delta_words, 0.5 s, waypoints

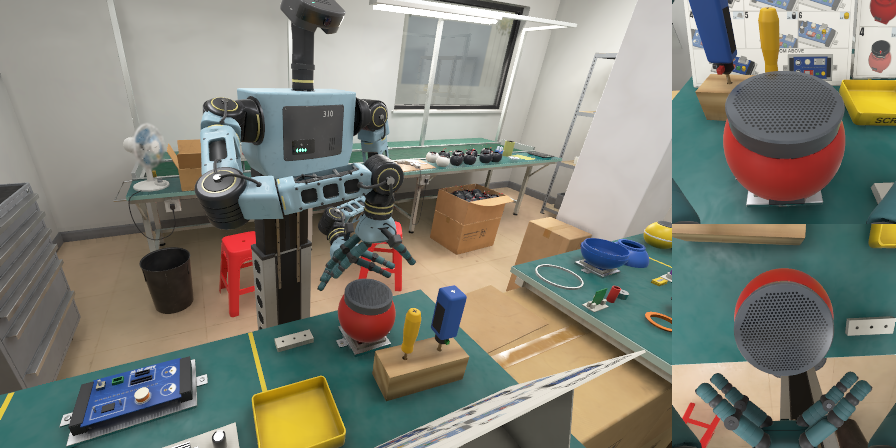R 99 405 619, -1 100 0, -94 0 -35, 112, tips 19 -93 114, 19 94 113, -19 94 113, -19 -94 113. L 79 477 671, 34 31 -89, -94 0 -35, 112, tips 19 93 114, 19 -94 113, -19 -94 113, -19 94 113. Base. Camera 614, 2 43 90, 100 -4 0

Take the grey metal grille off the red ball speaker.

R down 40 near 1 tipaway 0t500512508i500486509m500486509r500514509 L right 10 down 37 near 31t500485510i500516511m500516511r500484511 B500500500
